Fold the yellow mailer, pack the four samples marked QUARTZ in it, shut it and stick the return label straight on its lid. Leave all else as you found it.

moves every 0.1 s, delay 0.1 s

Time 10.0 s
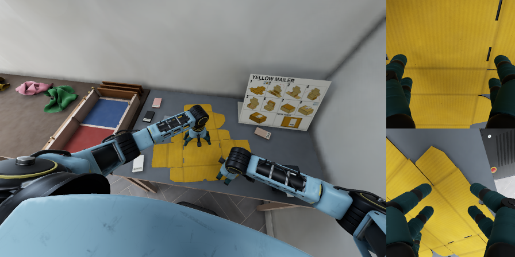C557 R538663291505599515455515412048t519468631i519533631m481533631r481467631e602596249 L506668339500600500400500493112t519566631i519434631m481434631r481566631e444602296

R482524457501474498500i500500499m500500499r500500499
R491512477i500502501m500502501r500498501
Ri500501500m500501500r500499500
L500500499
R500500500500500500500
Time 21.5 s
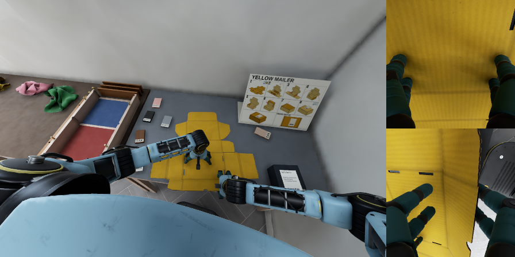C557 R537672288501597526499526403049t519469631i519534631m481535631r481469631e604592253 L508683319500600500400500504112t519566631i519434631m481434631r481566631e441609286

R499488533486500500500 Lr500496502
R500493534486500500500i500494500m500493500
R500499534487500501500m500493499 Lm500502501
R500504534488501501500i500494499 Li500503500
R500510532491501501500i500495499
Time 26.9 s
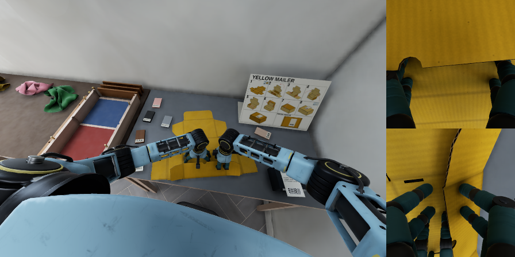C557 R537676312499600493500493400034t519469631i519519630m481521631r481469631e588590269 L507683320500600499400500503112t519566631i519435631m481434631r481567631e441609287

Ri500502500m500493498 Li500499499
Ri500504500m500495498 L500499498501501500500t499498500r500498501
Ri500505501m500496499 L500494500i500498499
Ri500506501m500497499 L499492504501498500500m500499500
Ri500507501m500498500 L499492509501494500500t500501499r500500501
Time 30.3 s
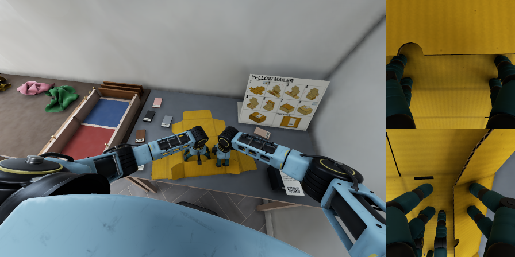C557 R536677319499600498509498400047t519469631i519532632m481532632r481469631e586590273 L507683326500600501400500492112t518566631i519434631m481434631r481567631e443609290

Rm500475496 Lt501497501
R502515508
Lt501497502
Ri500480495m500480497 Lm500501501r500497502
Rm500481498 Lr500496502
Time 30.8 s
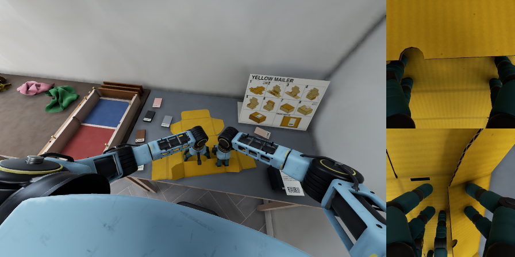C557 R536677319499600499509499400042t519469631i519527631m481528631r481469631e586590273 L507683326500600501400500492112t519566631i519435631m481435631r481567631e443609290

Ri500481495
Ri500482496m500482498
Lm500500501r500496501
Ri500483496m500483498 Lm500500501
R503508504i500484497m500483499 Lm500499500
R503499498m500484499
R503489492i500485497 Lm500500499
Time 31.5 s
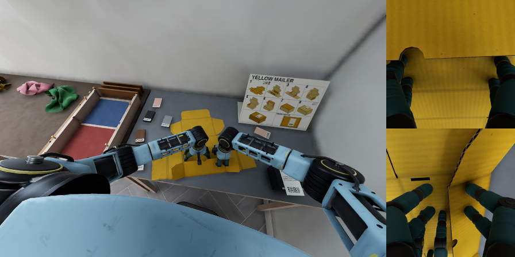C557 R537676319499600499508499400040t519469631i519526631m481527631r481469631e587590272 L507683326500600501400500492112t519566632i519435631m481435632r481566631e443609289

R502482487505500499500i500491498m500488499 Li500502501m500500499
R502476481505500499500i500497499m500492498 Lt500497500
R501475476506500500500i500509502m500498499 Li500501501
R502475472507500500500i500515502m500503499
R502475470508500501500i500514502m500506500 Lt499497501
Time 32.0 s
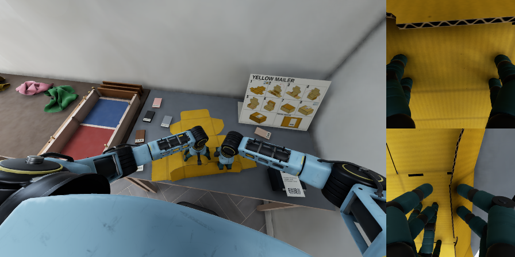C557 R537668311500600507508507401033t519469631i519518629m481517630r481469631e595587267 L507683324500600500400500492112t519566631i519434631m481434631r481566631e443609287

R507477469506500501500i500510501m500508500 L500500498m500499500
R513481469502500503500m500510501 L500493496
R523488469496500504500m500509500 L500489489501500500500
R532495468491500506500m500507500 L501488480503500500500t500500501r500499500
R537499467488500507500m500504500 L500492469504500500500t500502499i500499499r500502499
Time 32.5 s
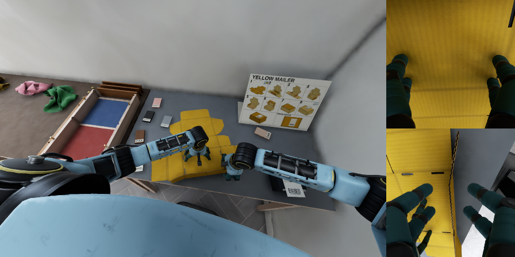C557 R543660298496599511508511401045t519469631i519530631m481528631r481469631e607583257 L507680322500600501400500492112t519563632i519435632m481433631r481564632e441609286

R540502467487500507500 L501497460505500500500
R540502468486500507500 L500500456505500501500t500502499m500501500
R540503469486500507500 L500501455505500501500
R531502477489500506500 L500501466r500501500
R517501487 L501501480
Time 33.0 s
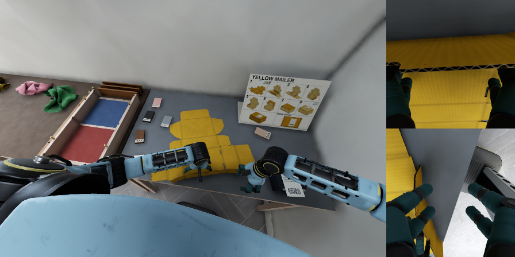C557 R561660284485598490508491401045t519469631i519531631m481530631r481469631e620575241 L507679304499600509400500492112t519566631i519434631m481434631r481566631e435612278

hold
R500500499
hold
R499500499
L499500499
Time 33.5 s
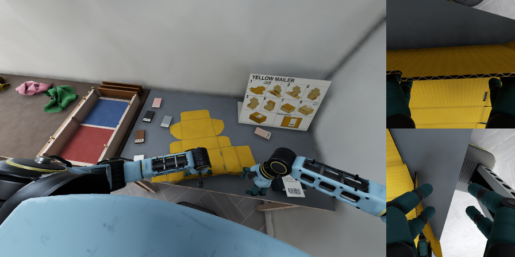C557 R563660283483598488508489401045t519469631i519531631m481530631r481469631e621575240 L507679302499600509400500492112t519566631i519434631m481434631r481566631e435613277

hold
R499501498 L498501499
hold
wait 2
R504510505503497500500t500503500i500498500m500498500r500502500 L500502501501498500500
R508519511507494500500t500505500i500495500m500495500r500505500 L501503502500495500500
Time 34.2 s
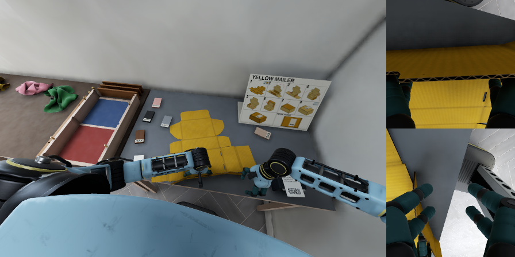C557 R563661283484598488508489401045t519469631i519530631m481530631r481469631e621575240 L507680302499600509400500492112t519566631i519434631m481434631r481566631e435613277

R508527513510494500500t500505500 L502506503500495499500
R505527513511496501500t500501500i500499500m500499500r500501500 L502508502500496499500
R500520516509498501500t500508498i500489498m500489498r500511498 L500511501
R497512520t500501500i500499500m500499500r500501500 L499511500
R495504524503500500500t500507498i500491498m500491498r500509498 L499508499500499500500
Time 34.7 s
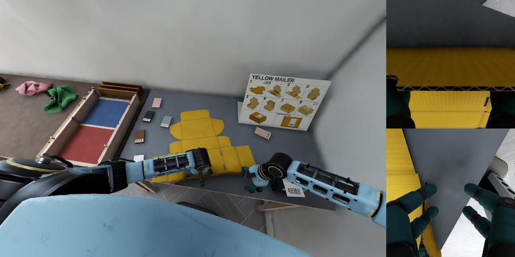C557 R565671289483598499515502401031t519476630i519523630m481523630r481476630e619578240 L508683304499600509401500486112t518567631i519434631m481434631r481566631e436613277

R492501527t500497501i500503501m500503501r500496501e490504521
R488500528r500495502 Lt500498501
R484499526r500493502 L498507500t501498501
R480498521r500494501 Lt501497501i500500501
R477498516r500495501 L498507499
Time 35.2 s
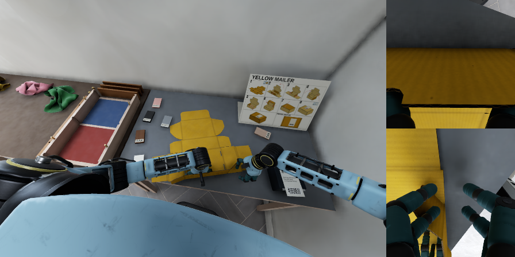C557 R561672300483598501515503401034t519475631i519524631m481524631r481476631e615580249 L508683304499600508401500486112t518568630i519434631m481434631r481566631e437613277

R474499510m500501500r500495501 Lt501497502i500501501
R471499507 Lt501497502
R470499502 Lt501496502
R469499499
R469500497r500498500
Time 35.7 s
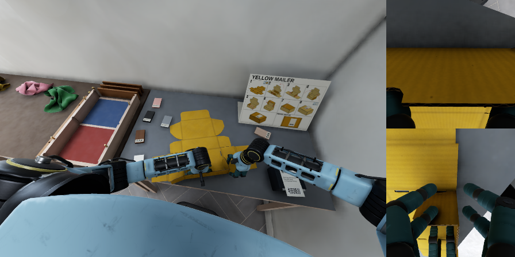C557 R549671304483599501515503401034t519474631i519525631m481525631r481473632e609583256 L508683304499600508401500486112t518567631i519433631m481434631r481566631e437613277

R470500496
R479500497r500500499 Lt501495502
Rr500502499 Li500502501
hold
Rr500503500
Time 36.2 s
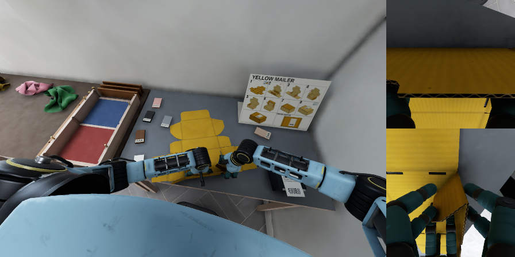C557 R541671303483599501515503401035t519474631i519525631m481526631r481472631e604586259 L508683304499600508401500486112t518567631i519433631m481434631r481566631e437613277

Rr500503500
Rr500503500 Li500503501
Rr500503500 Lt502494502
R500499501
Rr500503500
Rr500503499
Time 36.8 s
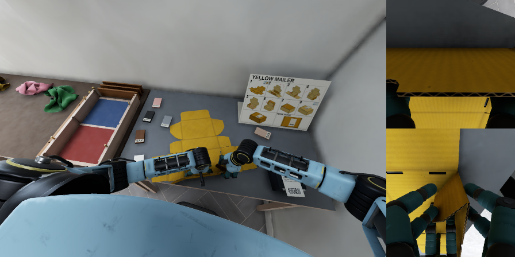C557 R540671303483598501515503401035t519474631i519526631m481526631r481473631e604586259 L508683304499600508401500486112t519567631i519433631m481434631r481566631e437613277

Rm500499500r500503499 Lt501494502i500504502
hold
Rm500498500
Li500505502
R499500500t500505500m500499500r500501500
R497500498r500499500
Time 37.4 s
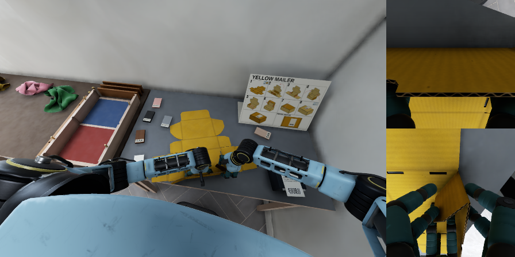C557 R541671303483599501515503401035t519475631i519526631m481526632r481475631e604586259 L508683304499600508401500486112t519567631i519433631m481434631r481566631e437613277

R495500497t500505500 Lt501493503i500505502
R494500496t500506500
R494501496t500505500 Li500506502
R495501496t500506500
R496500496t500506500
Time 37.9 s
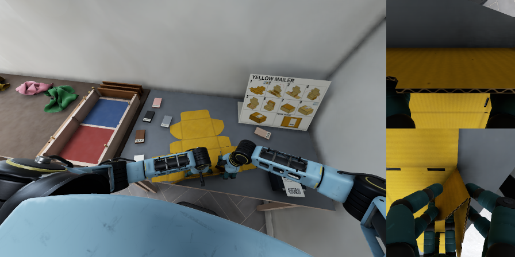C557 R539671302483598501515503401026t519483631i519526631m481526631r481474631e604587259 L508683304499600508401500486112t519567631i519433631m481434631r481566631e437613277

R497500496t500506500 Li500506503
R498500496t500506500
R498500496t500506500 Lt501492503
Rt500506500 Li500507503
Rt500503499i500495499m500494499r500504499
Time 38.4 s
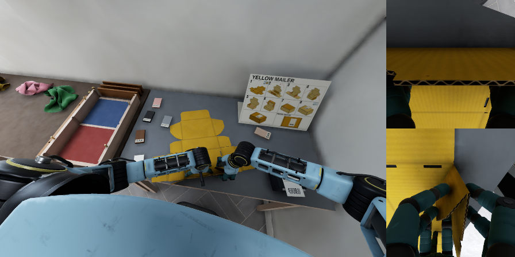C557 R538671300483599501515503401017t519492631i519526631m481526631r481474631e604587259 L508683304499600508401500486112t519567631i519433631m481434631r481566631e437613277

R499500499t500509494i500481494m500481494r500518495
Rt500516489i500470487m500470487r500530488 Lt500492503
Rt500512492i500477491m500476490r500524491 Li500507502
Rt500513492i500482492m500482492r500516492
Rt500515490i500480490m500480490r500513493
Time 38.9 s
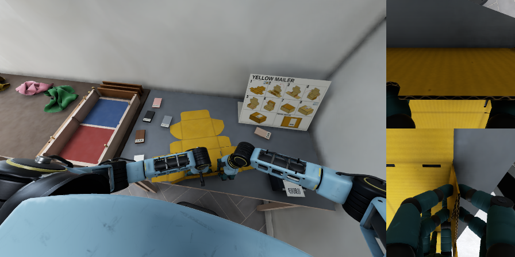C557 R537672300483599501515503401000t519498628i519513628m481513628r481492626e604587259 L508683304499600508401500486112t518567631i519433631m481434631r481566631e437613277

Rt500518489i500477488m500477488r500517491 Li500508502
Rt500520487i500473485m500473485r500520488 Lt501491503
Li500508503
hold
hold
R500498500
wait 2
L499494500t500485500i500515501m500513500r500488500
L499480500t500487500i500514501
Rt500519488r500520487 L498467501t500489499m500512500r500489499
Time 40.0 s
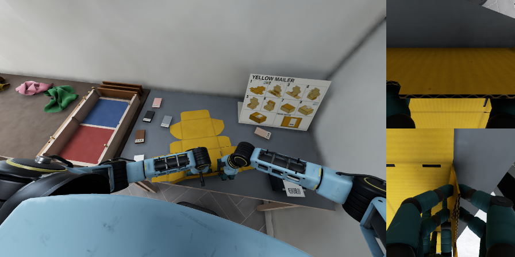C557 R537671300483598501515503401000t519498628i519513628m481513628r481493626e604587258 L508682304499600508401500486103t519558632i519439632m481440631r481561632e437613277

L498459500t500490499i500510499m500511499r500490499
Rt500516490i500477487m500477488r500517489 L495457500t500488500i500510499m500512500r500489500
R499499497500501500500t500519488i500474484m500474485r500521486 L493457500t500488500i500510499m500512500r500488500
R497500494500505500500t500517490i500477487m500477488r500518489 L488460502500502498500t500488500i500511500m500513500r500488500
R494500491500509500500t500512494i500484493m500485493r500511494 L484465503499504496500t500489500i500512500m500512500r500488500
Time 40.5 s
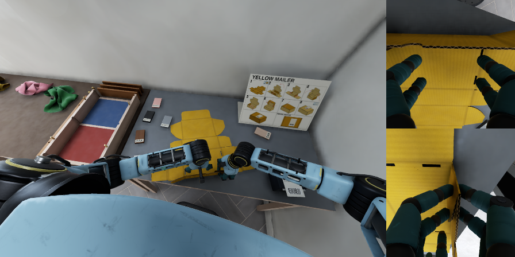C557 R537671299483598501513503401000t519498628i519513628m481513628r481493625e604587258 L506663304500600509401501486066t519539631i519457631m481459631r481543631e432611279

R492500488500512500500t500513493i500483492m500483492r500512493 L478473503498507492500t500495500i500512500m500505500r500488500
R490499487500513500500t500512493i500484492m500484492r500511493 L473480503497509488500t500495500i500505500m500505500r500495500
R490499487500513500500t500513492i500482491m500482491r500513492 L469485504497511485500i500505500m500504500r500495500
R490500486500513500500t500516491i500478489m500479489r500517490 L467488504496512484500t500489498i500515497m500517497r500485497
R491500486500513500500t500512494i500484493m500485493r500512494 L467490504496513484500t500499500i500503500m500502500r500498500
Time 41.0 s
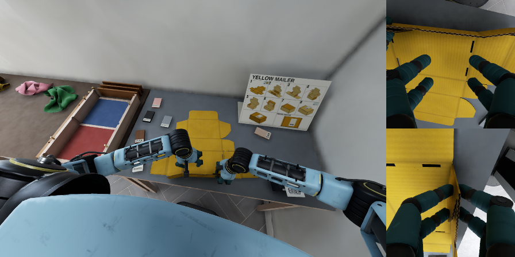C557 R534671294483599504495503400000t519498628i519513628m481513629r481493625e604589255 L495654306518598504402518499044t519530631i519469631m481470631r481531631e413604278

R492500487500513500500t500514492i500480490m500481490r500515491 L468490504496513483500
R494500491500509500500t500513492i500482491m500483491r500513492 L468490504496513483500i500495501r500505501
R497500495t500515490i500478488m500479489r500517489 L470490504497512484500
Rt500517489i500475486m500475487r500520487 L479493503498508489500t500501500
Rt500518488i500473484m500474485r500522485 L489496502499504494500
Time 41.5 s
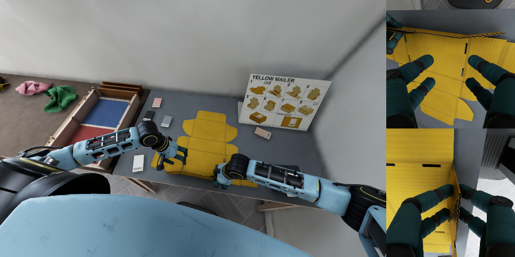C557 R532671291484599506483503401000t519498628i519513628m481513628r481493625e604591254 L484650307539592495409539514045t519531631i519470631m481469631r481531631e397591275

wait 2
Rt500513493i500480490m500481491r500515491
Rt500512493i500482491m500483492r500513492
Rt500514491i500478488m500479489r500517489
Rt500511494i500484492m500485493r500512493 L501500499
R501501498
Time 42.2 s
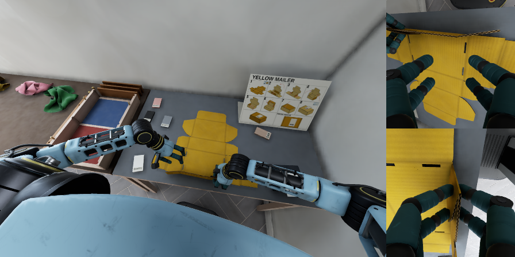C557 R532671291484599506484503401000t519498628i519513628m481513629r481493625e604591254 L482650308542591493411543515046t519531631i519469631m481469631r481531631e393587274

L502499498
L501499498
Rt500512493i500481491m500483492r500514491
R500499499t500514491i500478488m500479489r500518488
Rt500517490i500474486m500475487r500521486
R500500499t500511494i500482491m500484492r500513492 L498501493500500498500
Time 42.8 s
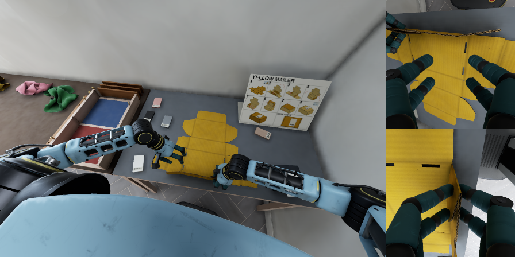C557 R532671291484599506484503401000t519498628i519514628m481513629r481493625e604591253 L482650307542591493411542515046t519531631i519469631m481469631r481531631e394587274

R500502499i500484492m500485493r500512493 L493503482499501495500
L488505471498501491500
L486506465498501489500
Rt500513493i500479490m500481491r500516490 L486506465498501489500
Rt500515491i500476487m500477488r500519487 L487508467498501490500
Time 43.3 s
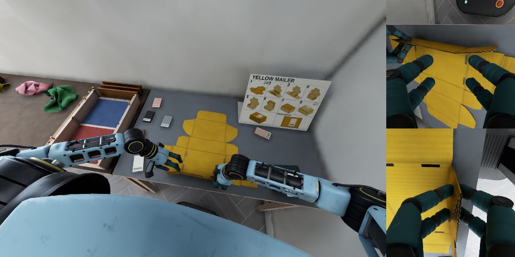C557 R532672291484599506484503401000t519498628i519514628m481514629r481493625e604592254 L478652297552585491417553515046t519531631i519469631m481469631r481531631e386577270

Rt500517489i500473484m500473485r500522484 L489510472498501492500
L492513477499500493500
L495517484499500495500
Rr500521485 L499520490
L502522497
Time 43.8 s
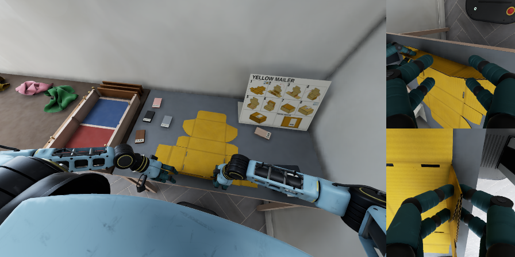C557 R532672291484599506484503401000t519499627i519514628m481513629r481494624e604592254 L475657288560579489422561515046t519531631i519469631m481469631r481531631e384571269

L504521503500500499500
L506518509
L507513514500500500500
L508508520
L509503524
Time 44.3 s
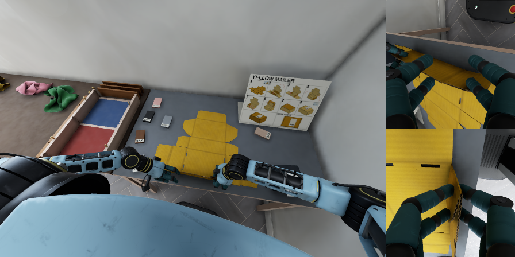C557 R532672291484599506484503401000t519499627i519514628m481513629r481493624e604592254 L477665291561578489423562515046t519531631i519469631m481469631r481531631e387580266

L511500528
L512499529r500501500
L514498528
Rt500516491i500472484m500475486r500523484 L518498525
L523498521
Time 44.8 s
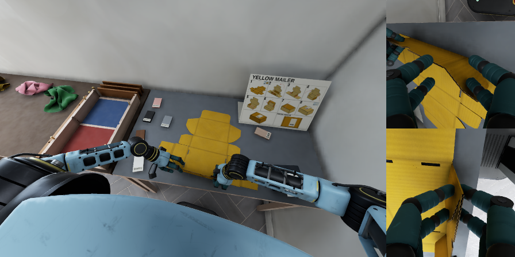C557 R532672291484599506483503402000t519499627i519514628m481512628r481492625e604592254 L483665304561579489423562514046t519531631i519469631m481469631r481532631e394589269

L527498516
L530498512
L531499508
L530499503r500498500
R500501499 L529499498
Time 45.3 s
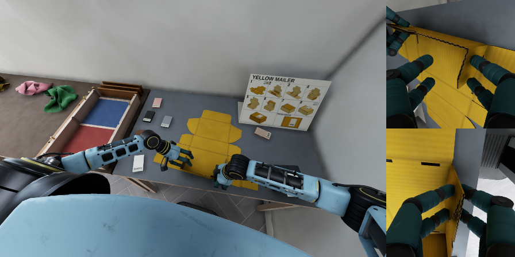C557 R532672291484599506483503402000t519499628i519514629m481512628r481492625e604592253 L493665310560579489423561515048t519533631i519469631m481469631r481532631e401596273

L526500490t500497500r500499500
L522500484
L516500484t500497500
L509500489
L499497499t500498500
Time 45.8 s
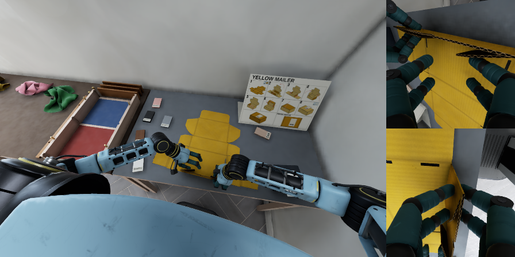C557 R532672291484599506483503401000t519499628i519514629m481513629r481493624e604592254 L503665306561579489423562515046t518531631i519469631m481469631r481531631e407602273

L489492510
L480486518
L474482523
L470479524
L466477525t500501500
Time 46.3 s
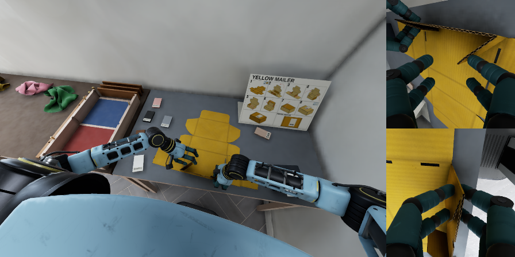C557 R532672291484599506483503401000t519499628i519514629m481513629r481493624e604592254 L497660311561579489423562515044t518530631i519469631m481469631r481531631e403598275

Rt500515491i500471482r500523483 L466478525
L468482527500499501500
R500499499501500501500 L475489530500497501500t500501500
R502496499501500503500 L482497534500495502500
R503492499501500505500 L488504537500493503500
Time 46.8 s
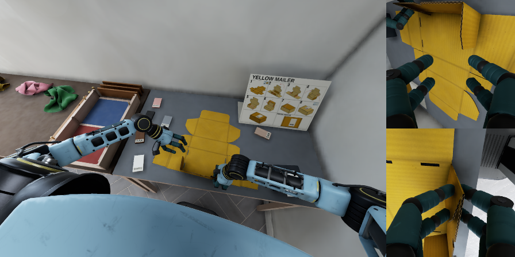C557 R532672291484598506483503401000t519499628i519514629m481513629r481493624e604592253 L483653323560579490422561513045t518531631i519469631m481469631r481531631e397590277

R504490499501500506500 L492508538501492503500
R504489498502500506500t499513493i500474486m500478488r500521486 L495510538501492503500
R505489498502500506500t499509496i500480490m500484492r500516490 L496511539501492504500
R504489498502500506500t500507496i500482491m500486493r500514491 L495511539501492504500
R504490498501500506500t500509495i500480490m500484492r500516490 L495511540501491504500
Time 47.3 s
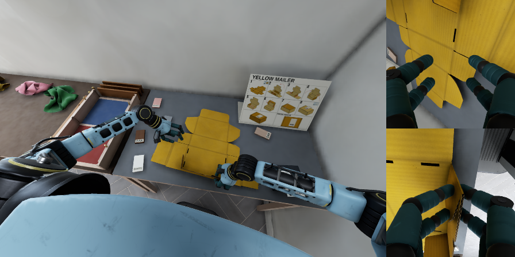C557 R533667291476597508483504402000t518499628i519514629m481513629r481493624e608589250 L480656340557582497418558504046t518531631i519469631m481469631r481531631e402593282

R503492499501499505500t500512493i500476487m500479489r500519487 L496509532501493503500
R502495499t500514492i500473484m500476486r500522485 L498505519501495502500
Rt500512494i500477487m500479489r500519488
R500499498500500502500t500514492i500473484m500476486r500522485
Rt500515491i500472483m500474485r500523483
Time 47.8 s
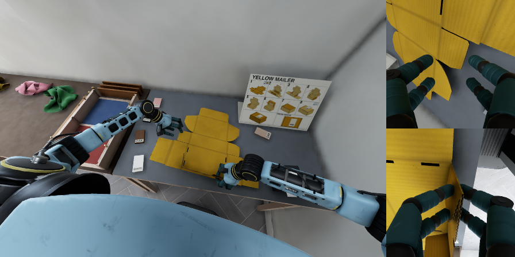C557 R534665291471595509483504402000t519499628i519514628m481513629r481493624e611587247 L478659351555583501417555498046t518531631i519469631m481469631r481531631e408595287

hold
Rt500510495i500479489m500481491r500517489
Rt500508496i500482491m500485493r500514491 L502506500
L505518502500500499500
L508528503500500498500
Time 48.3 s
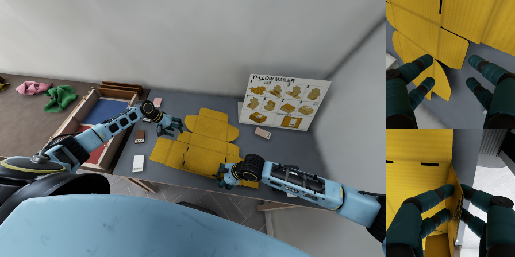C557 R534665290471595508483503402000t519498628i519514628m481513629r481493624e611587247 L478660351555584502417555498046t518531631i519469631m481469631r481531631e409595287

L511531502500500497500
L515526501500500497500
R500500499 L519518499501500496500
R499502499500500499500 L521510497501500498500
R499504499500500498500 L521505495501500501500
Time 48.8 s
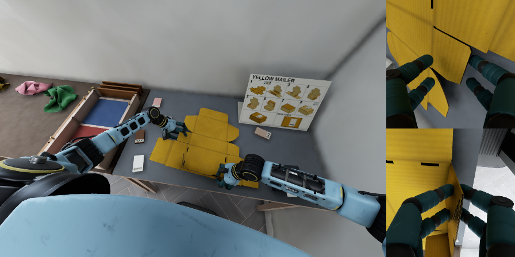C557 R534665290471595508483503402000t519498628i519514628m481513629r481493624e611587247 L484672352559581501419559498046t518531631i519469631m481469631r481531631e417600288

R498506499500500497500 L519504495500500508500
R497507500500500496500 L517505496500500515500
R496509500499500495500i500480490m500483491r500516490 L514506497500500522500
R496510500499500494500t500512494i500476487m500479489r500519488 L511507497500500527500
R496510500499500494500t500514492i500473484m500476486r500522485 L509508498500499530500
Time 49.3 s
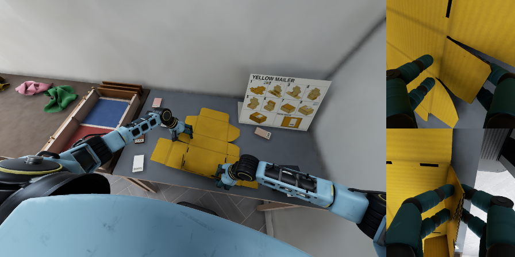C557 R533669291477597507483503402000t519499628i519514629m481513629r481493624e608590250 L492675351540592501408540499047t518532631i519469631m481469631r481531631e425601292

R495510500499500494500t499515491i500471482m500474485r500523483 L509509498500499531500t500499500
R496508500499499495500 L509510498500499532500
L509510498500500532500
Rt500514492 L507507499500500527500
R500501499 L504503499t500499500
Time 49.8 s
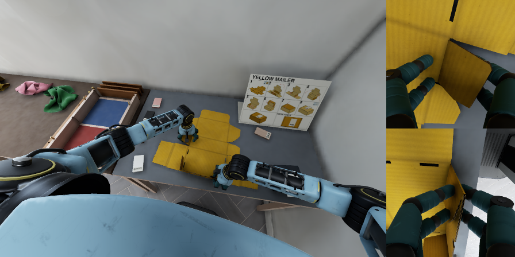C557 R532672291483598506483503401000t518499628i519514629m481513629r481493624e604591253 L494680350500600500400500498046t518532631i519469631m481469631r481531631e440599299

hold
hold
L499499499500500501500
Lt501499500
hold
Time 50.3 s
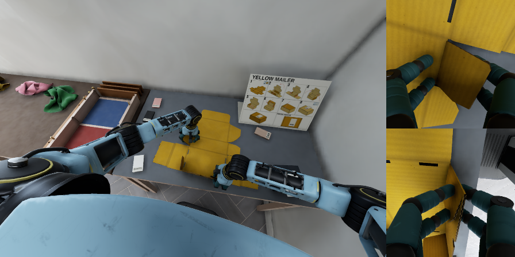C557 R532672291484598506483503401000t519499628i519514629m481513629r481493624e604592253 L494680350490600500400490498046t518531631i519469631m481469631r481531631e448598301

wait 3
Lt499499499
hold
hold
R500500500500500500500t500507497i500484493m500486494r500512493 L499502499
Rt500500499i500499500m500501500r500500501 L499504499
R500500501t500498500i500502500m500502500r500498500 L499504499t500500501
R498500502500500499500t500496500i500504500m500504500r500496500
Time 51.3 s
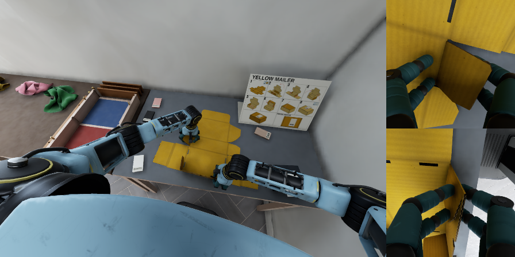C557 R532672291484599506483503402001t519498628i519516629m481515629r481492625e604592253 L494681350490599500401490498045t518530630i519469631m481469631r481531631e448598301

R492501506499501497500t500482502i500511501m500510501r500487503 Lt500500501
R484502511497502495500t500468503i500527501m500527501r500467506
R474503516495503493500t500462503i500536501m500535501r500448503
R468505520494503491500t500470501i500526500m500525500r500454500
R467509520494504490500i500511500m500512500r500480500
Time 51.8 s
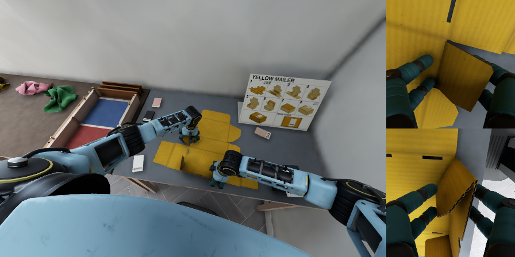C557 R527673294489599503481501402053t519469631i519538631m481536631r481465631e597593258 L494681350490599500401490498046t518531631i519469631m481469631r481531631e448598301

R471513517495503491500t500492500i500501500m500503500r500502501
R481519511t500497500r500510501 L500500499
R491523504499501498500r500508501 L502499499501500501500
R498523500 L508496500501501504500m500501500
R500519499 L515493500500503507500
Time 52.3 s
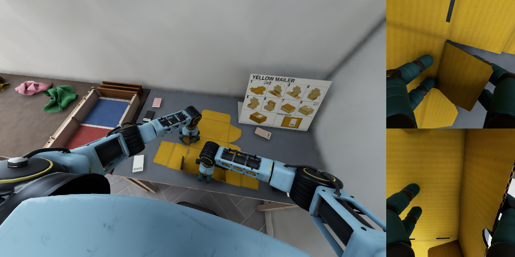C557 R517679301500600496477496403082t519451631i519549631m481549631r481449631e579597266 L495681350490600500401490498046t518531631i519469631m481468631r481531631e449598300

R501512500 L521488499500504507500
R501509499500500500500 L523486498500504505500t501500499
L523485497500502500500
Rr500501500 L523485497500501494500
Ri500499500 L523488495499500488500
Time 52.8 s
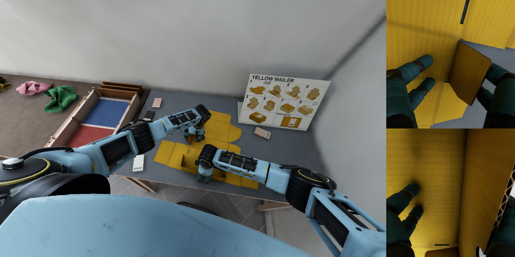C557 R517683302500600499476500403081t519452631i519549631m481549631r481451631e577598267 L503676351484599501401484502047t519532631i519469631m481469631r481531631e458596303

Rr500501501 L523491494499500484500
L522497494499500482500t499498500
L521502494499500482500
L519509495499500484500
Rt500498501 L517513495499500486500t500498500
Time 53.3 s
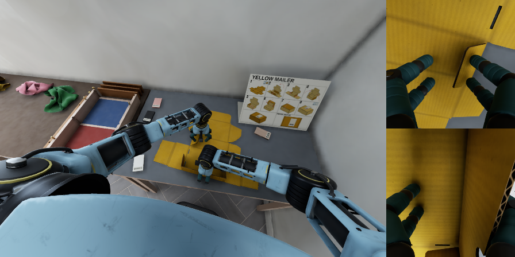C557 R517683302501600500476500403080t519452631i519548631m481549631r481451631e577598267 L512674349505600500400505503047t519532631i519469631m481469631r481531631e453598302

L512511497500500490500
L505505499t500498500
L493493502
Rt499498500 L483485504500501500500
L475483504501503500500
